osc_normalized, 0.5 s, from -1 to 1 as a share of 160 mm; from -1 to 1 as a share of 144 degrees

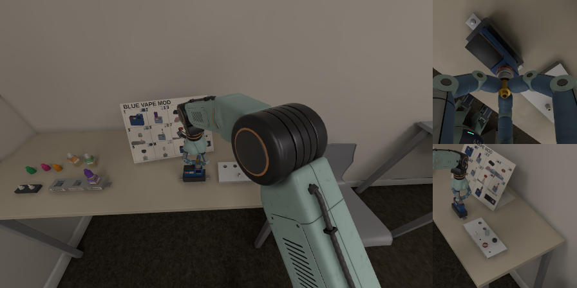R 510 268 961, -1 -1 -100, 31 -95 0, 8, tips 0 -13 132, 11 7 132, -10 6 132. Camera 57 206 1498, 73 -3 -69, -4 -100 0

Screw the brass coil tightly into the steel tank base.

[0.000, -0.002, -0.001, -0.001, -0.003, -0.380, 1.00, 0.000, 0.000, 0.000, 0.000, 0.000, 0.000, 0.000, 0.000, 0.000]
